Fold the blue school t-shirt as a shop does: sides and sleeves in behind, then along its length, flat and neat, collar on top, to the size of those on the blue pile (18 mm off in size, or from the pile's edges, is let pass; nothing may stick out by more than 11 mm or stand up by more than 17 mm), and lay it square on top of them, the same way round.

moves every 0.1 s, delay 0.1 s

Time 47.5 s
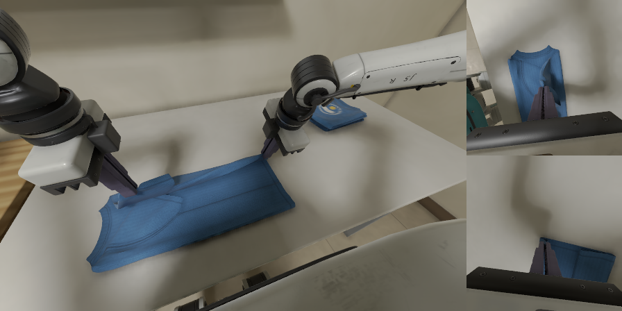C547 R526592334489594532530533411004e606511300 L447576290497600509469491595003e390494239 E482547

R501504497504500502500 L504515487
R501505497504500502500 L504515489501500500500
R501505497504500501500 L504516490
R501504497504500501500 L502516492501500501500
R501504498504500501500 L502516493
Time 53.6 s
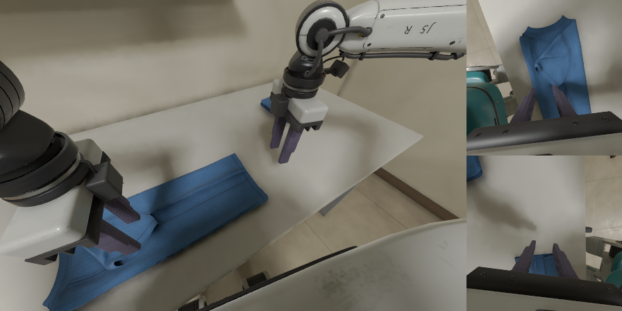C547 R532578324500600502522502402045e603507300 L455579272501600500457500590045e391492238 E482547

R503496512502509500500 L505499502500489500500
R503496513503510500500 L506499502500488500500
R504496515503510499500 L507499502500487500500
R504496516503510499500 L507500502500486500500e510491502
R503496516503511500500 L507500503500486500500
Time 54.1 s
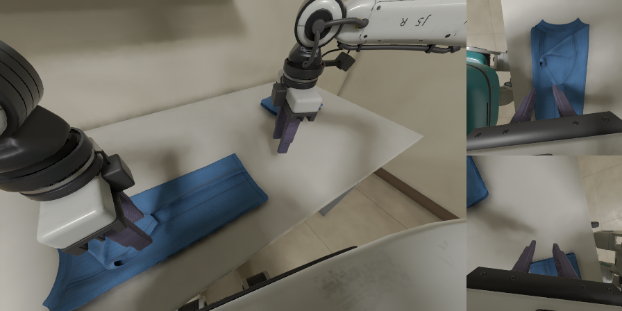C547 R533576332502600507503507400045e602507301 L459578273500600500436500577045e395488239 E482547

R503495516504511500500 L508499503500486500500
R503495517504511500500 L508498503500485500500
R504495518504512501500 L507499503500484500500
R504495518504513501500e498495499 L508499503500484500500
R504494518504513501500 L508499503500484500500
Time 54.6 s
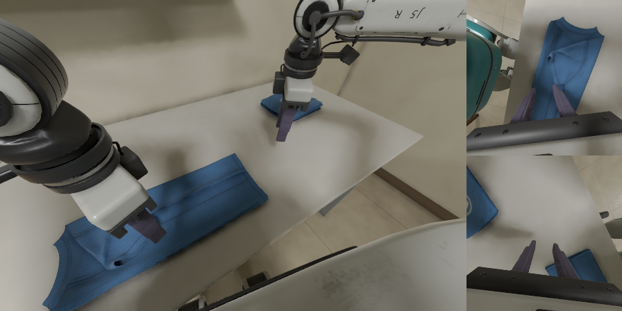C547 R535573342503599513480514403045e601505301 L463578275500600500416500555045e401485242 E482547

R504494518504512501500 L508499503500484500500e511491500
R504495518504512501500 L508499503500484499500e512491500
R504495519504513501500 L508498503500483500500
R504495519504513501500 L508499503500483500500
R504496518504512501500 L509499503500484500500
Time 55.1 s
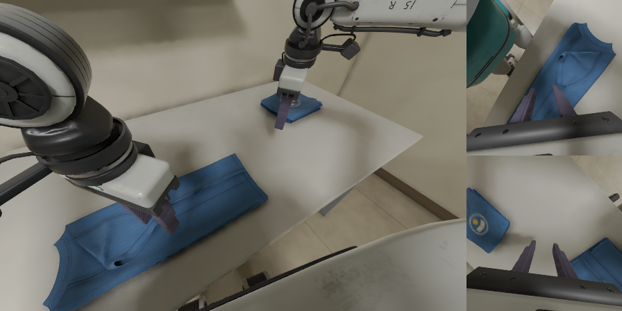C547 R538570352505598519456519412045e599504301 L467577277500600500403500525045e408480243 E482547

R504495518505512502500 L508499503500484500500
R504494518505512502500 L508499502500484500500
R504494517504512502500 L508499503500485500500
R504495517504511502500 L507499503501485499500e512493498
R504496517504511502500 L507499503501485499500e512492497
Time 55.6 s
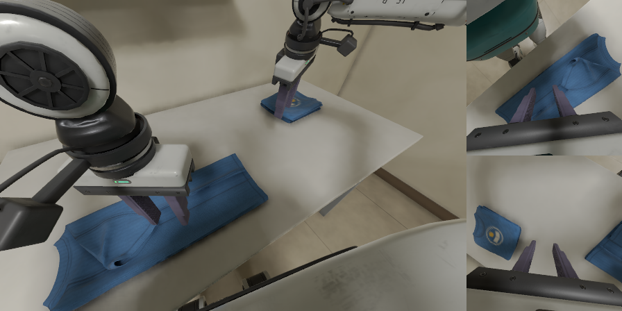C547 R540568361507597525438524425045e598503302 L472577278500600500400500498045e413478243 E482547

R503495516504511502500 L507499502500486500500e511495500
R503495516504510502500 L507499502500486500500e507500504
R504496515504509502500 L507499502500487500500e502503506
R503496514504509502500 L506499502500488500500
R503496513504509502500 L506499502500488500500
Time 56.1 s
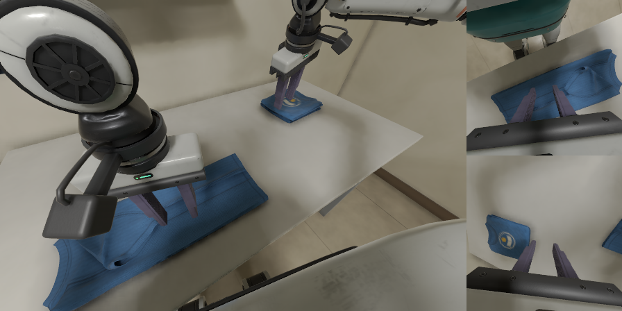C547 R542565371508595531423526442045e595502303 L476576279500600500405500469045e418476244 E482547

R503497512503508502500 L505499502500489500500
R502497511503507502500 L505499502500490500500e503501503
R502497510503506501500 L504499502500491500500e499504505
R502497508502506501500 L504500502500493499500e499503504
R501499505 L502500501500496499500e500501502
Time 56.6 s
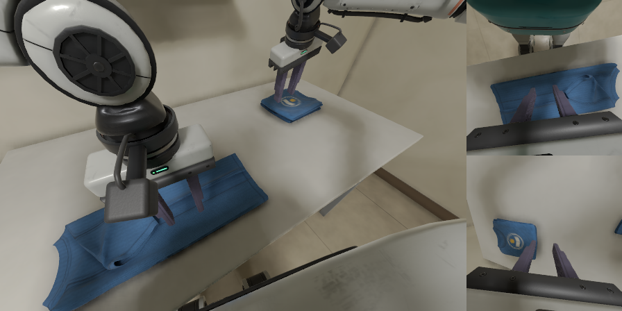C547 R543563376510593534415526453045e593502304 L478576280500600500412500452045e420476246 E482547

Le500501501
R500500500501500500500
hold
hold
R494500496498500501500 L505500502
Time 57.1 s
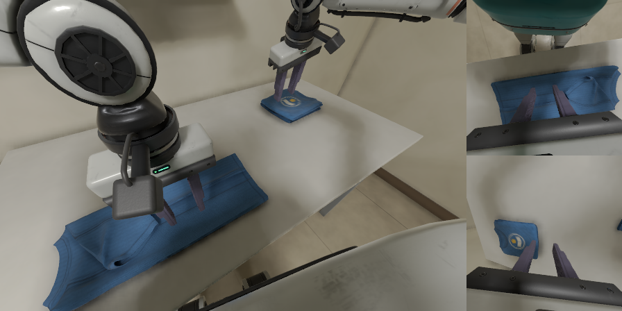C547 R543563377510593535414526455045e593502304 L478576281500600500413500451045e420476246 E482547

R487501492496500501500 L510500505
R484502490495500500500 L513501506
R482502489495500501500e487495503 L514501507
R480503487495500501500 L514501508
R480503486494500501500 L515501509
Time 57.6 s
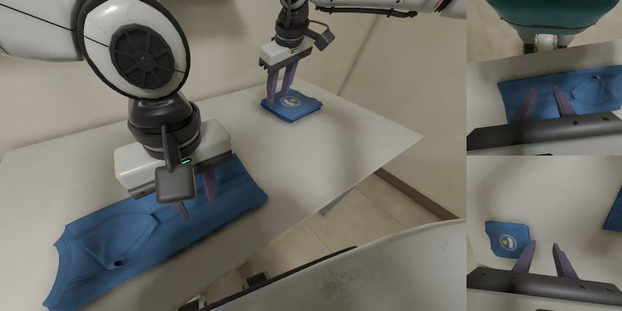C547 R534564371508596527414521453045e587500306 L485576284500600500413500451045e426477251 E482547

R479506484494500501500 L517502509
R480506484494500501500 L517502509
R487504490 L510501505e502510513
Le487518517
L500500500e482525519
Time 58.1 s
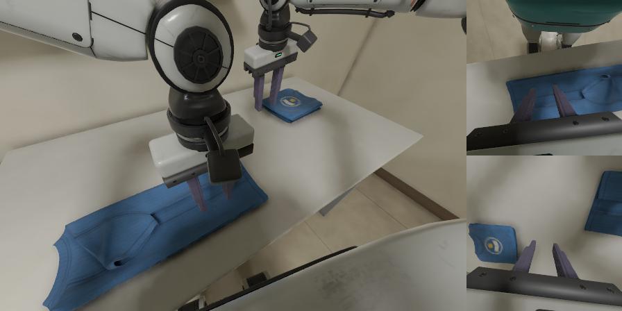C547 R526566365507598519414516452045e582500308 L491577287500600500413500451045e430480256 E482547

Le483528519
Le485530519
Le486531518
Le485543524
Le489539519
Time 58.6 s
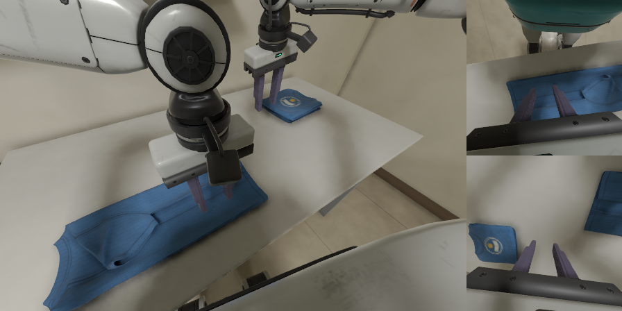C547 R526566365507598519414516452045e582500308 L491577287501600500413500451045e419499268 E482547

Le495535516
R497501497499500501500 L503501502e501531514
R488505490496500501500 L510503506e511517511
R480509483494500501500 L517504509
R478510481494500501500 L518504509
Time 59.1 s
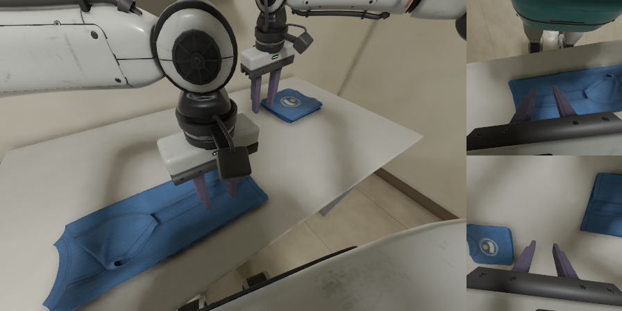C547 R521568361506599514413512451045e579501309 L496578290500600500413500451045e422512275 E482547

R479511480494500501500 L518505509
R479511480494500501500 L518505510
R480512480495500501500 L518505510
R481512481495500501500 L517505509
R482513481495500501500 L516505509
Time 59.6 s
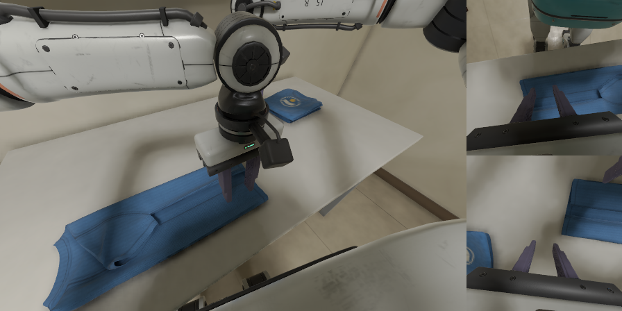C547 R510575350505600504413506450045e573503312 L505580295500600500413500451045e432513278 E482547

R484514482496500500500 L515507509e516509505
R485515481496500501500 L514509508e515511505
R487516482496500501500 L513510507
R489516483497500501500e493502502 L512510507
R490516484498500500500 L510511506
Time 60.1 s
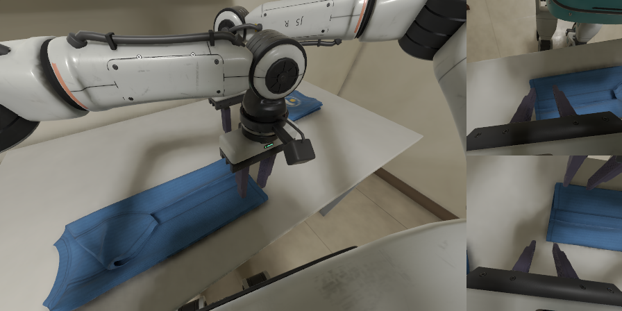C547 R503583341504600497413502450045e569505313 L512584299500600500413500451045e439517280 E482547

R491515485498500500500 L509510505
R493513487498500501500 L508509505
R495510490 L506507504
R497505495 L503504501
R499501498 L501501500
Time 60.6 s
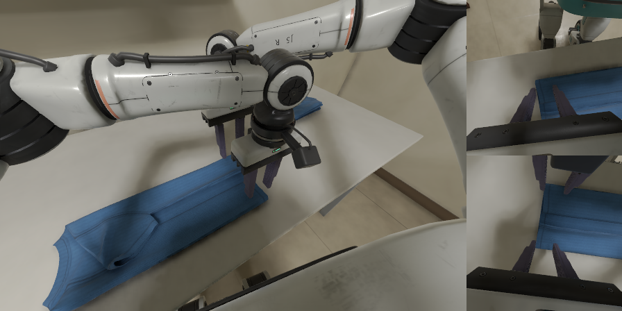C547 R499590334503600494413500450045e566507314 L517589302500600500413500451045e444520281 E482547

hold
hold
R500506500 L500506500
R500512500 L499512500
R500514499 L499514500
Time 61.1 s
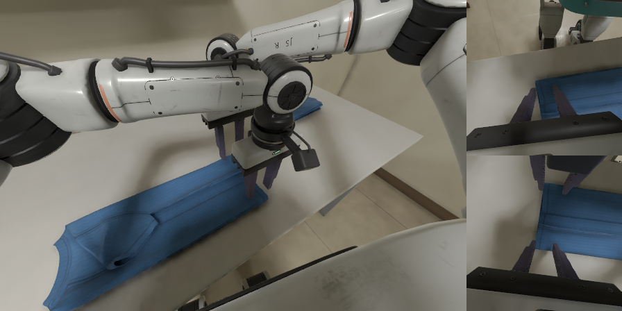C547 R499592333503600494413500450045e566508315 L517592302500600500413500451045e444522281 E482547

R500512499501500501500 L499512500
R500510500 L499511500
R500509500 L499509500
R500508499501500500500 L499508500
R500507499 L500507500
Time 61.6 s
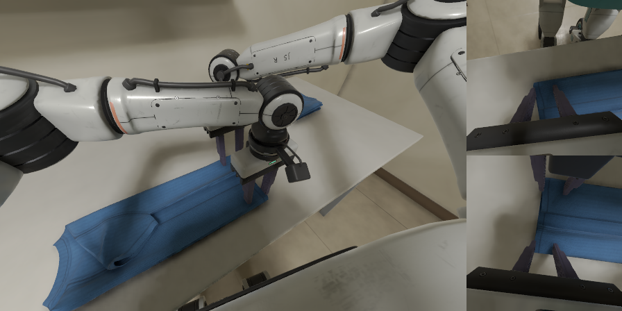C547 R499597333502600495413500450045e567510315 L516597302500600500413500451045e444524282 E482547

R500505500 L500505500
R500504500 L500504500
R500503500 L500503500
hold
R500502500 L500502500
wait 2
R499502500500500500496 L499502499500500501496
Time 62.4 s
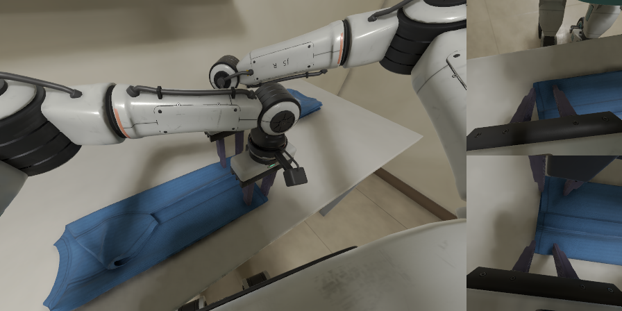C547 R499599333502600496413500450045e566511316 L516600302500600500413501451045e444526282 E482547

R498502499500500500492 L498502499500500501492
L497502499
R498502499500500500496 L497502499499500500490
R498502499 L498502498
R498502499500500500496 L498502498500500500494
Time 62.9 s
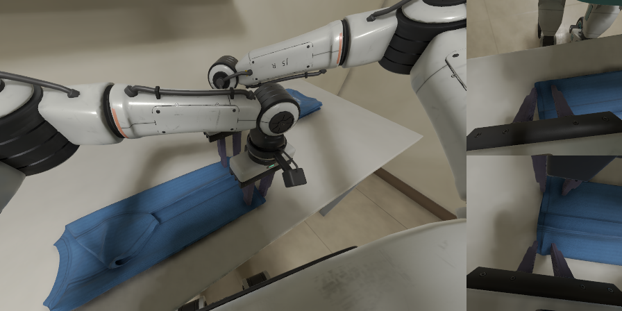C547 R498599333502600497413500450033e566511316 L515599302500600500413500450035e443526282 E482547

R498502498 L498502498
R498502498499500500496 L497502499500500500495
L497502499
R498502499500500500495 L498502499499500501496
L497502499
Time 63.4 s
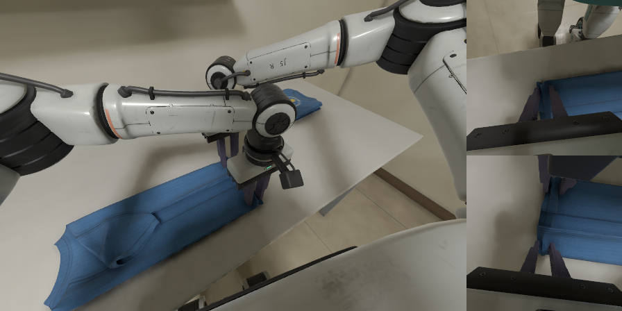C547 R497599332502600496413500450026e565511316 L514599301501600501413501450025e441526282 E482547

R498502499500500500496 L497502498500500500496
R498502499
R498502499499500500495 L498502499500500500495
R498502499 L497502499
R498502499500500500493 L497502498499500501493
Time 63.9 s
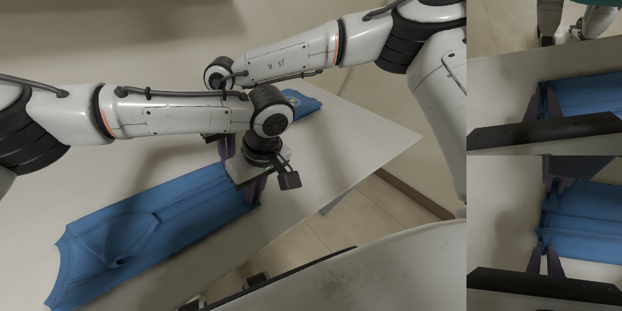C547 R496599332502600496413500451014e564511316 L513599300501600501413501450015e440525282 E482547

R498502498500500500493 L497502498499500501493
R498502498
L498502499
hold
hold
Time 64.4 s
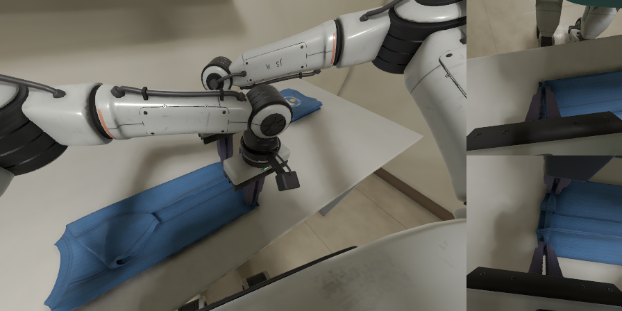C547 R495599331502600496413500451007e563511316 L512599300500600500413500450009e440525282 E482547

hold
hold
R498497499 L498496498e498495499
R497491498 L496491498e496491498
R495487498 L496487498
R494485497 L495485497
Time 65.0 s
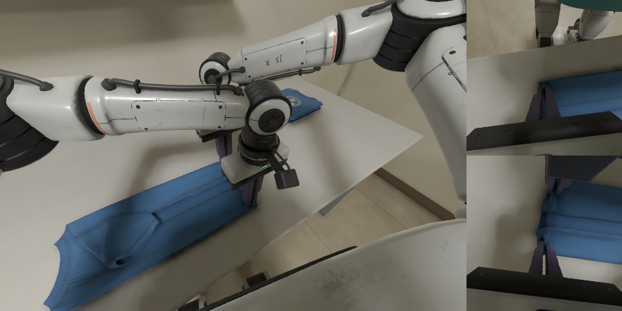C547 R494596330502600496413500451007e563509315 L511596299500600500413500450008e438522281 E482547

R494484496 L494484496
R493483496 L493483496
R491483495 L492482495
R490482494 L490482494
R488481494 L488482494
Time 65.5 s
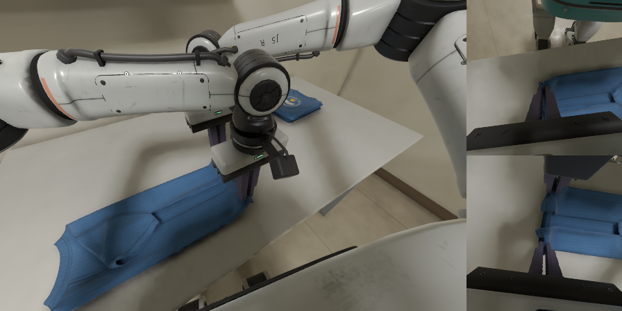C547 R489586327502600496413500451007e560505314 L507586296500600500413500450008e434518279 E482547

R487481493 L488481493
R487482492e489489495 L487481492
R487482492e488489494 L487482492
R485482492 L485482492
R484482492 L484482492
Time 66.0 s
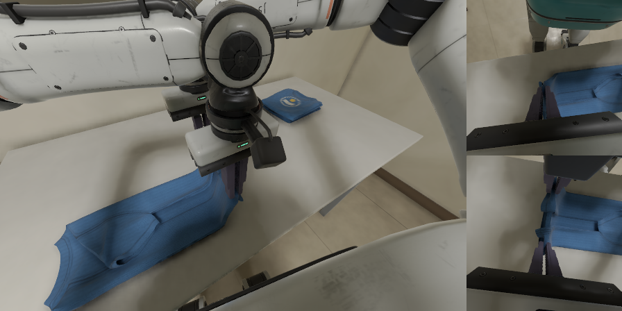C547 R482576323502600496413500451007e553500311 L499576292500600500413500450008e426513276 E482547

R484482491 L484482491
R484483491 L484483490
R483484491 L484484490
R483485491 L483485491e484491490
R483486490 L483486490
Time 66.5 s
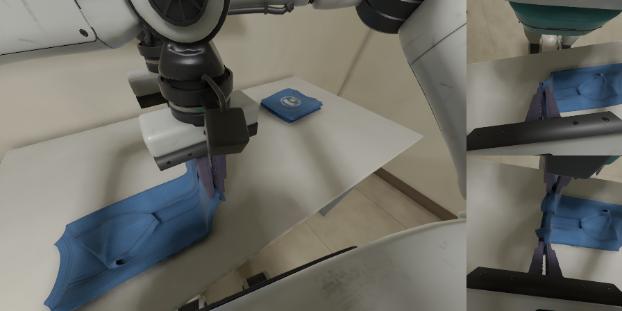C547 R472566318502600496413500451007e545496307 L490566287500600500413500450008e417508272 E482547

R483487490 L483487490
R483489491 L483489491
R483491491 L483491491
R484492491 L484492491
R484493491 L485493491
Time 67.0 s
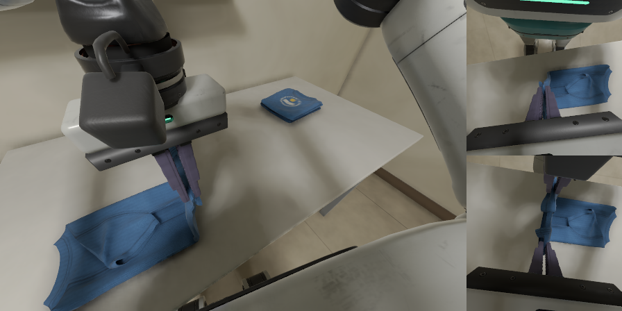C547 R463560313502600496413500451007e536495304 L481560282500600500413500450008e408506266 E482547

R485494492 L486495492
R486495493 L486495493
R488496493 L487496493
R490497494 L490497494
R494498497 L494498496
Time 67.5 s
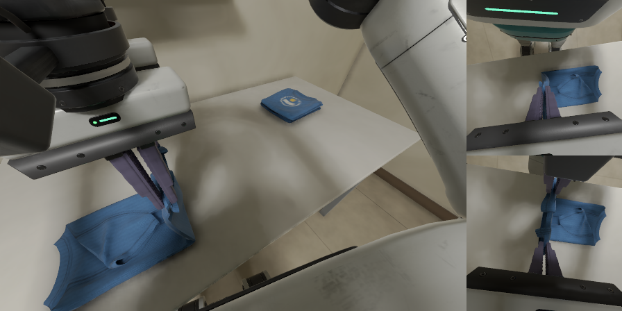C547 R456558309502600496413500451007e529495300 L474558278500600500413500450008e402506262 E482547

R498500499
hold
hold
hold
hold
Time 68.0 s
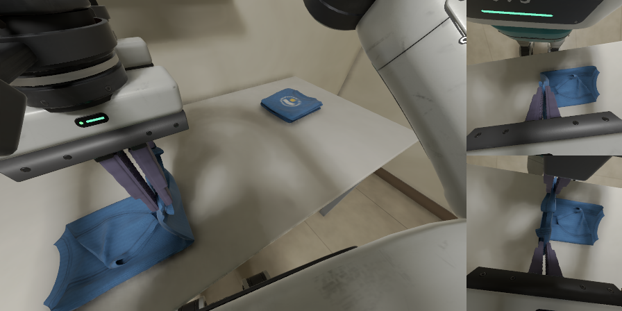C547 R455558308502600496413500451007e528495300 L473557277500600500413500450008e402506261 E482547

hold
R500500501 L500500501
R499500504 L499500503 B497500500
R498500507 L498500507 B493500500
R497499508 L497500509 B490500500
R497499510 L497500510 B489500500
R496500512 L496500511 B488500500
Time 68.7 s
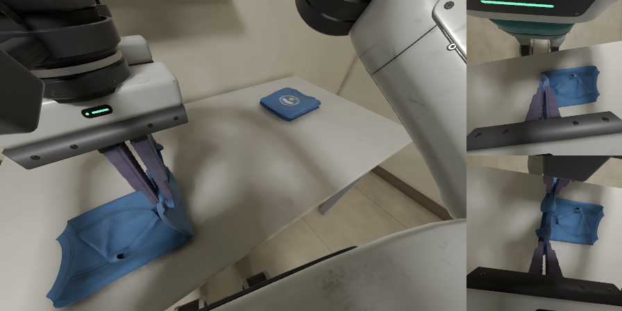C547 R454557312502600496413500451007e526496300 L472557281500600500413500450008e401507262 E482547

R496501512 L496500511 B488500500
R497500509 L497500509 B490500500
R498500507 L498500507 B493500500
B496500500
R500500501 L500500501 B499500501
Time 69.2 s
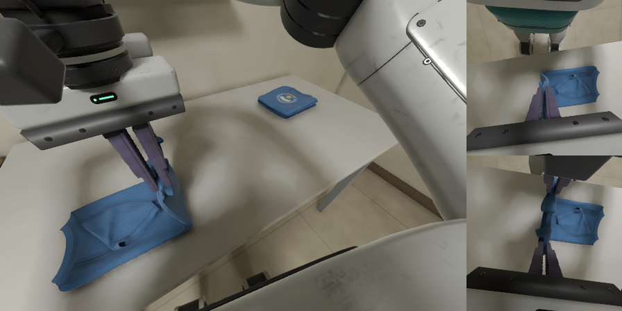C547 R453558317502600496413500451007e523499300 L470557285500600500413500450008e401508262 E482547

L501500500 B500500502
R501500501 L501500501500501500500 B500500503
R502500501500501500500 L502500501 B500500505
R503500502 L502500501500501500500 B500500507
R503500502500501500500 L502500501 B500500508
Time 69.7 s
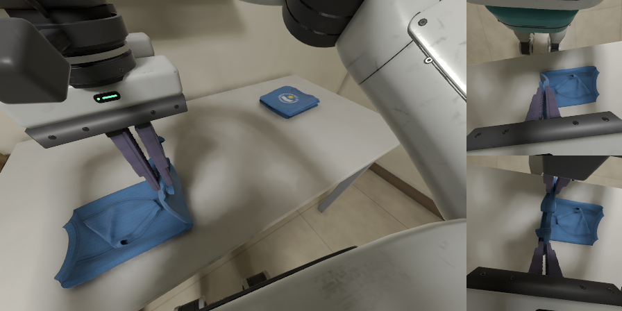C547 R453557317502600496413500451007e524498300 L471557286500600500413500451008e402508263 E482547

R504500502 L503500501500501499500 B500500510
R506500503500502500500 L505500502500502499500 B500500512
R507500504 L505500502500502500500 B500500513
R509500504500502500500 L506500502500502500500 B500500514
R510500504500503500500 L507500503500503500500 B500500516
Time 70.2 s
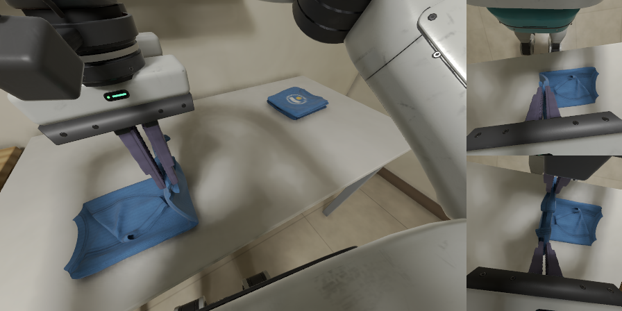C547 R457558319502600496411500454007e528498302 L474557287500600500411500454008e404508264 E482547

R510500505500503500500 L507500504500503500500 B500500517
R511500505500503500500 L507500503500503500500 B500500518
R513500505500503500500 L509500503500503500500 B500500519
R514499505500503500500e514494502 L510500504501503500500 B500500520
R514500506500504500500 L510500504501504500500 B500500521
